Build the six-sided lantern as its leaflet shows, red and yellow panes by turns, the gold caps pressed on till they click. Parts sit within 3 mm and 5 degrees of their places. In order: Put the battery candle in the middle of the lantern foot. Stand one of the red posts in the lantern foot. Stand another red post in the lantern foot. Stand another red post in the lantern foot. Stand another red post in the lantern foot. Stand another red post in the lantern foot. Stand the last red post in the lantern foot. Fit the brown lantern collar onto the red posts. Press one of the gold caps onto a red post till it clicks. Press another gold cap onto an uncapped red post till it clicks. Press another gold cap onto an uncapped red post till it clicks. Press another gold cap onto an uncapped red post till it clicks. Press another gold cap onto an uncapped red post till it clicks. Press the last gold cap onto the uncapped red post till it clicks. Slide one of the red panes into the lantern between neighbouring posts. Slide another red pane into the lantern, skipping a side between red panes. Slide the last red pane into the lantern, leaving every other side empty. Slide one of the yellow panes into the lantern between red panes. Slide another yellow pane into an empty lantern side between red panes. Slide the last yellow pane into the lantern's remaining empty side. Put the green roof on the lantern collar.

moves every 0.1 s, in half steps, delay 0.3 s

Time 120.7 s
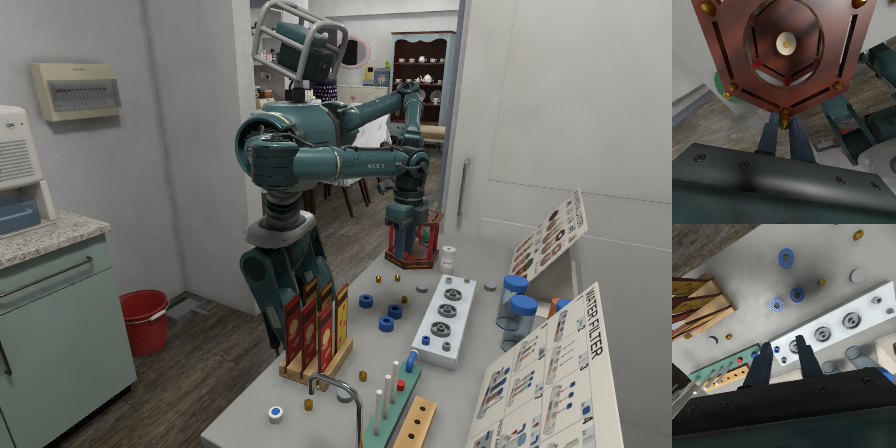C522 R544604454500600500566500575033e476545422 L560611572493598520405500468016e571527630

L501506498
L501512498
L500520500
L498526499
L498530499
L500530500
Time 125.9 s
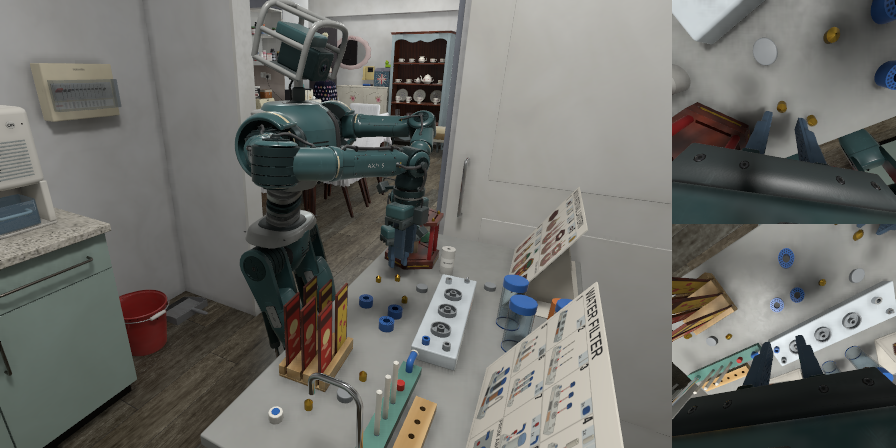C522 R544604454500600500566500575033e477544422 L551646516499600501406499465033e574549574

hold
hold
hold
hold
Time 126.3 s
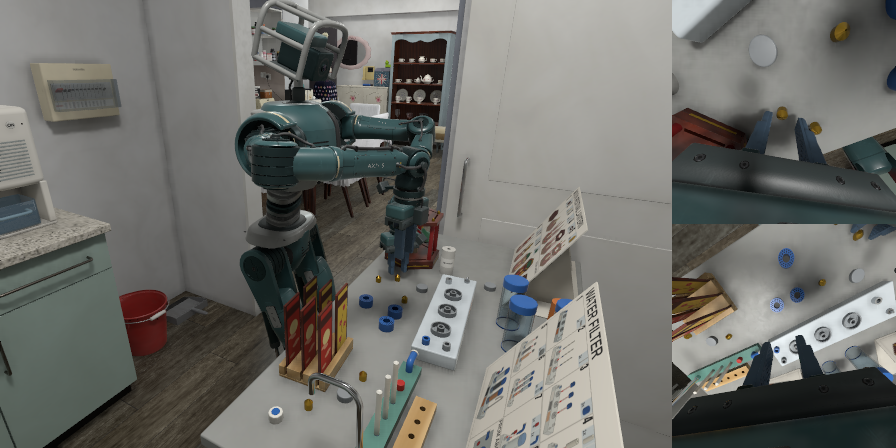C522 R544604454500600500566500575033e477544422 L551651516499600501406499465033e574552573

L503518499e499506494
L504536500498500499500e498518496
L503536502e497520493
L502524501
L500512500
hold
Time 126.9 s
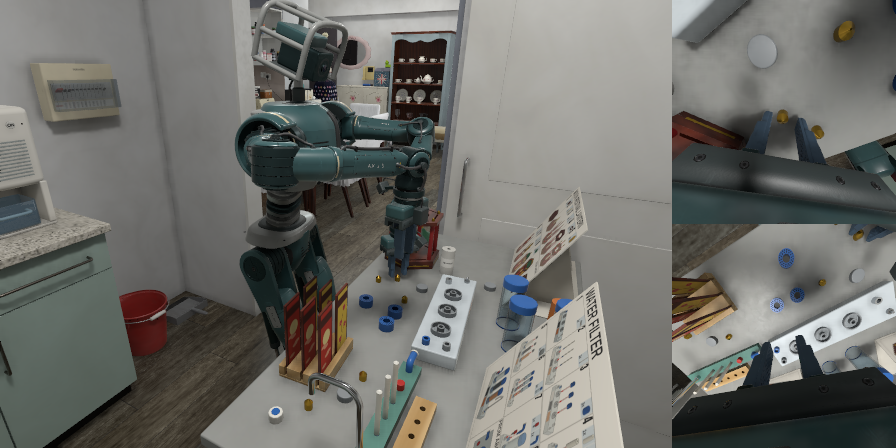C522 R544604454500600500566500575033e476545422 L552654516499600500406500465033e573554572

hold
L502500501500500500467
hold
L500500500
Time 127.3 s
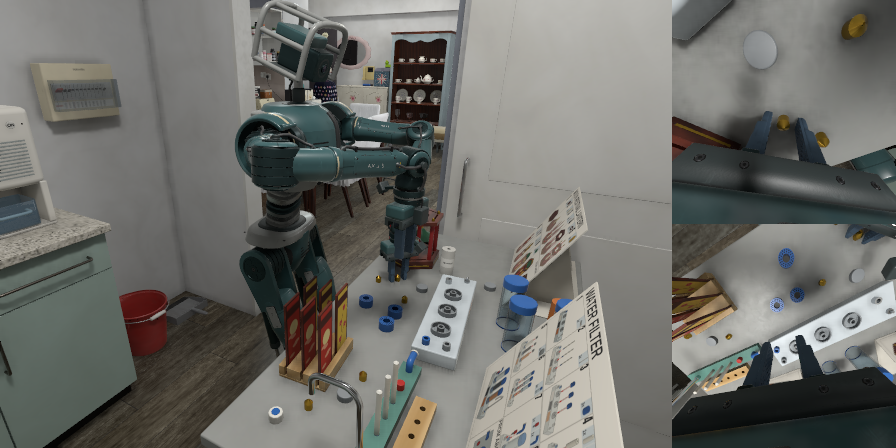C522 R544604454500600500566500575033e476545422 L552657516500600500406500465033e573556571

hold
hold
hold
hold
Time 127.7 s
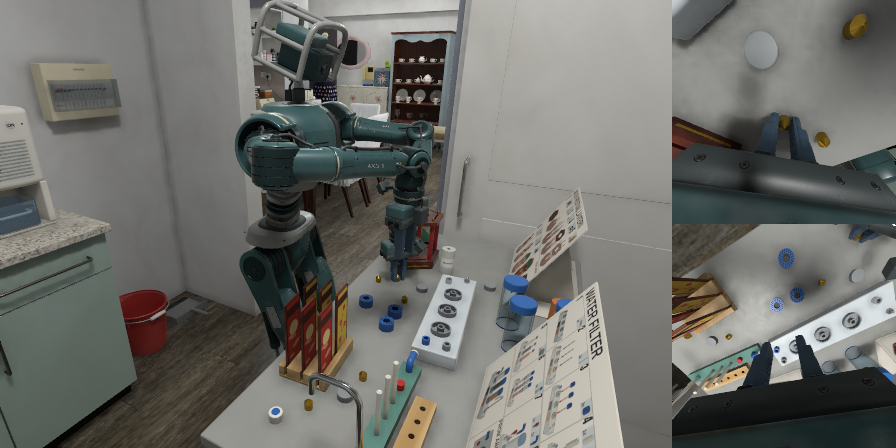C522 R544604454500600500566500575033e476545422 L552657516500600500406500465016e573556572

hold
L500480500
L500456500
L502428501
L501410503
L505396508
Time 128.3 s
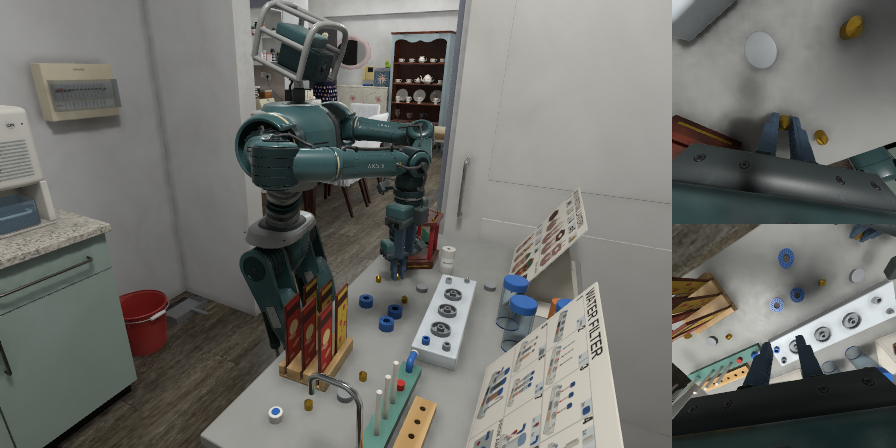C522 R544604454500600500566500575033e476545422 L552655516500600500406500465016e573555572

L508392514502502501500
L512394526
L517400537e502434560
L523410550e502440572
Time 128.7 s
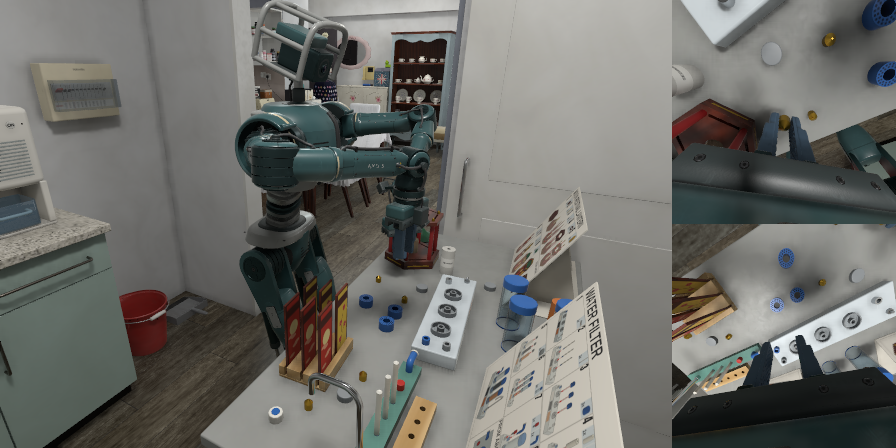C522 R544604454500600500566500575033e476545422 L553636517500600499406500465016e575543577

L528420560e500450583
L533436571500502500500e498464593
L539448581e494474603
L542460590e491484608
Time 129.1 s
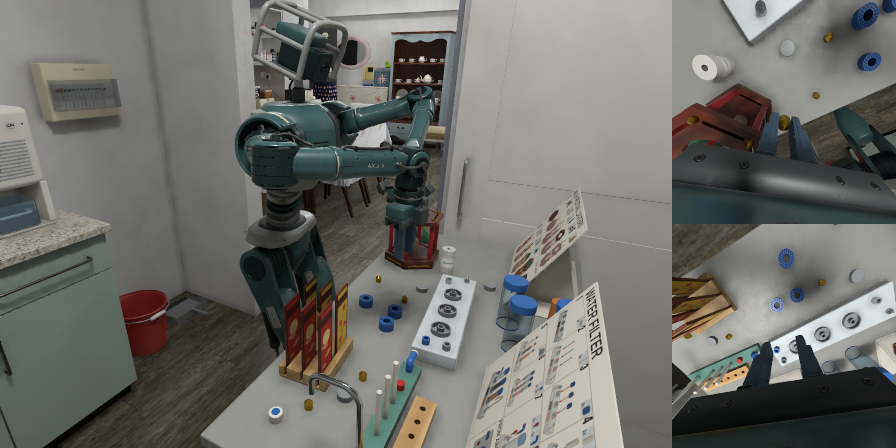C522 R544604454500600500566500575033e476544422 L557616525500600500406500466016e575530589

L545470597502500501500e486494609
L547478598
L547484598
L547494598502502501500
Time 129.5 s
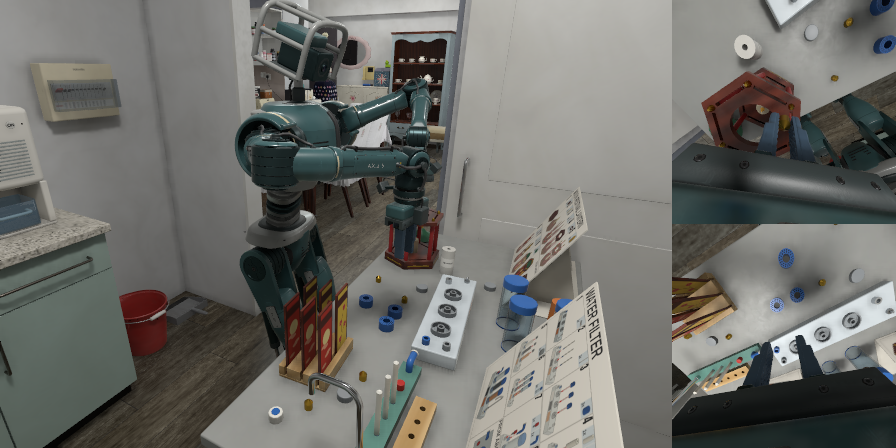C522 R544604454500600500566500575033e476544422 L565605543500600499406500467016e574524610

L545504594
L536518575
L524530553e484518537
L513536527
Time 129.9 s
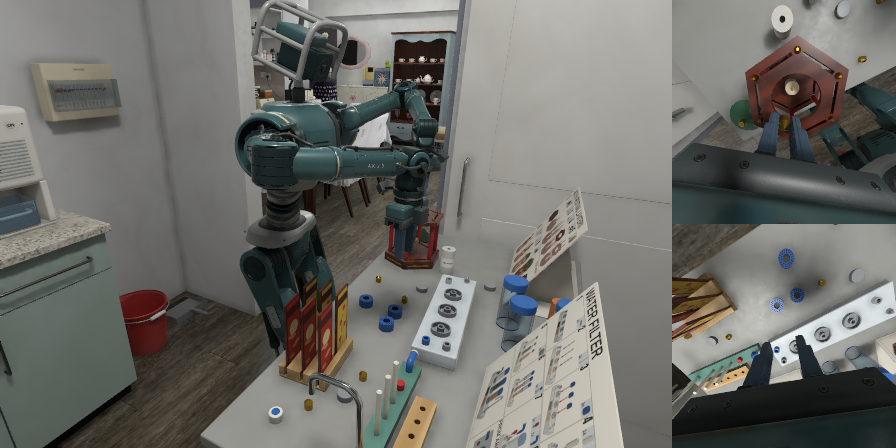C522 R544604454500600500566500575033e476544422 L575603563499600499405499468016e569526633

L506534509501500498500
L502526501
L498516499
hold
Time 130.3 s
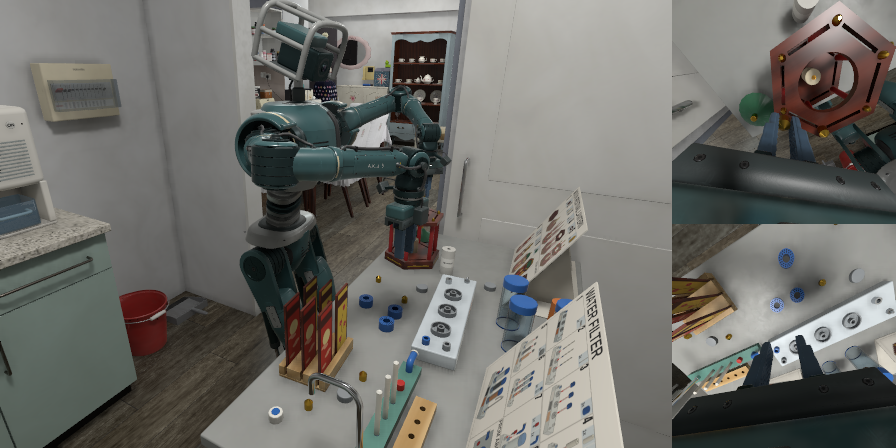C522 R544604454500600500566500575033e476544422 L579609572499600500405499468016e565531643

hold
L500500500
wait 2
L500504500
L500510500e503514502
L500520500e505522503
L500526500e505522503
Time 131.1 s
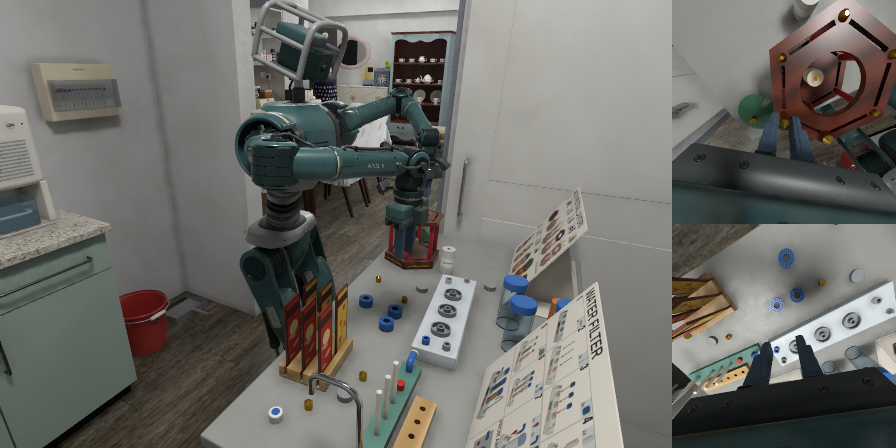C522 R544604454500600500566500575033e477544422 L579611572500600500405500468016e566532643

L500528500
L500526500
L499520502
hold
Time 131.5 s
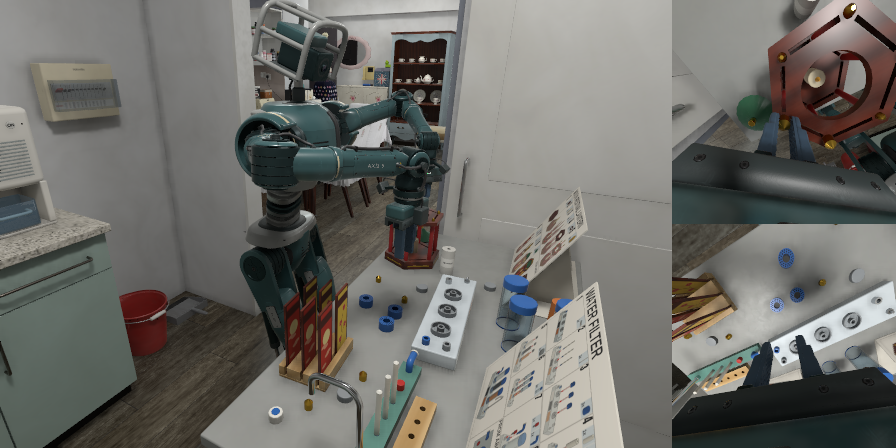C522 R544604454500600500566500575033e477544422 L579615572499600500405499468016e567536643

L498506503
L498496503
L499492502
hold
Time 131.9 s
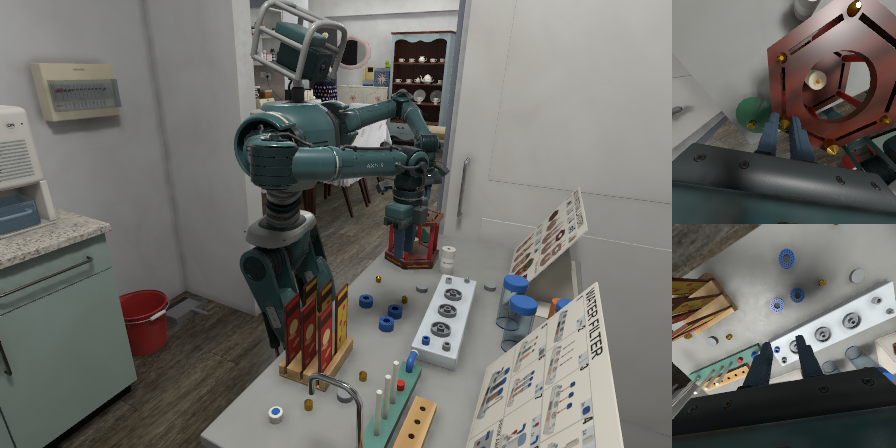C522 R544604454501600500566500575033e476544422 L579616572500600499405500468016e567537643

hold
hold
hold
hold
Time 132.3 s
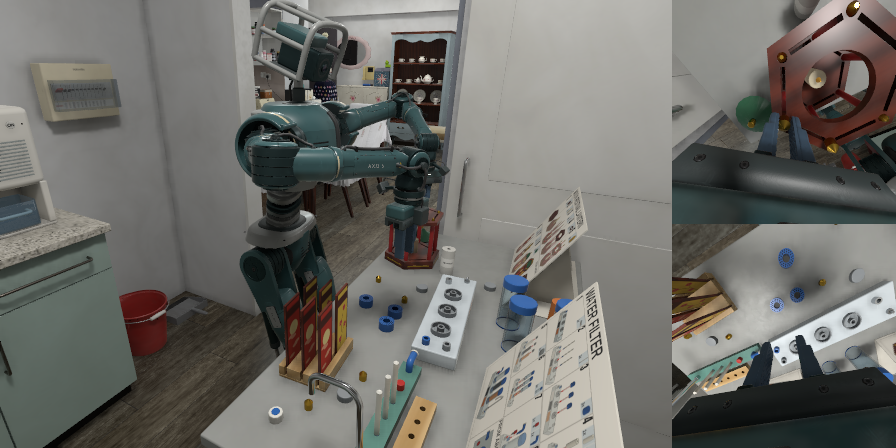C522 R544604454500600500566500575033e477545422 L579616572500600500405500468016e567537643

hold
L500504500
L500508500500500500517
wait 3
R501500503500498500500 L500498500
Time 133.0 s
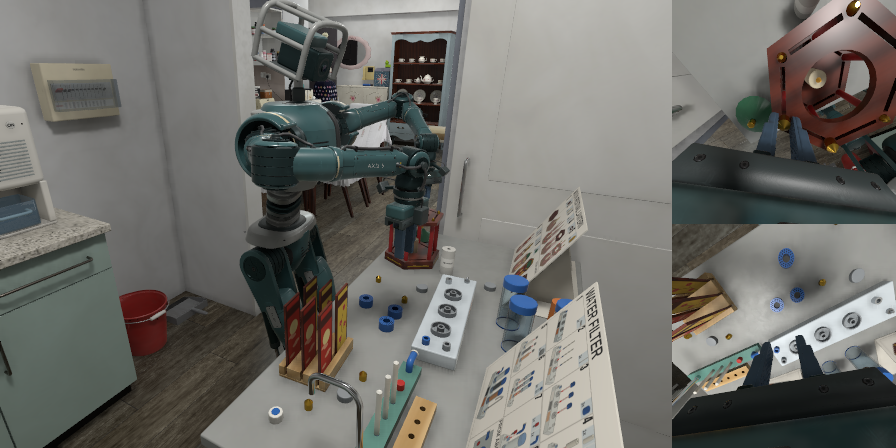C522 R544604454500600500566500575033e476544422 L579616572500600500405500468022e567537643

R498502518500492500500 L500480500
R496506536500484500500 L502458501
R493518557500474500500 L502440508
R492532573500466500500 L503432518
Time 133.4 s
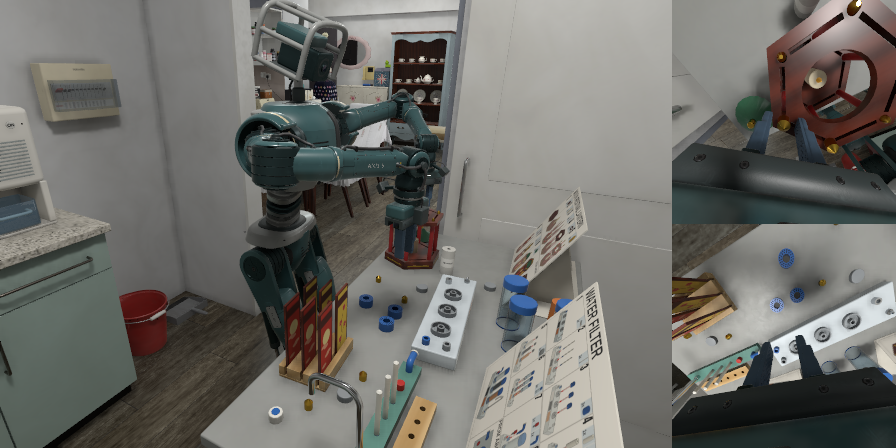C522 R544604454500600500565500576033e477544422 L579616572500600500405500468033e567537643

R491542582500462500500 L507428538500502500500
R490546583500462500500 L511430557
R490548583500460500500e554512520 L513438572e451504559
R491548582500460500500e556512524 L515446578e449512558
